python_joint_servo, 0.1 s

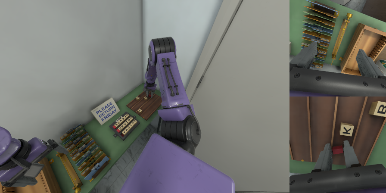R joints 138 34 -37 92 18 -42 35, 375 -602 24, 0 0 -100, 98 20 1, 30. L joints 152 12 41 110 -13 -69 71, 420 59 212, 0 0 -100, 0 100 0, 94. Torso joints 705. Base. Head -58 46. Camera 93 -68 633, 37 -59 -72, -85 -53 0
right.servo_j([2.409, 0.602, -0.646, 1.600, 0.311, -0.735, 0.614])
right.gripper.move(0.030)
left.servo_j([2.650, 0.205, 0.720, 1.926, -0.222, -1.200, 1.245])
left.gripper.move(0.094)
torso.move(0.705)
base.move(0.000, 0.000, 0.000)
head.move(-1.011, 0.802)

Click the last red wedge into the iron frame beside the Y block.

right.gripper.move(0.013)
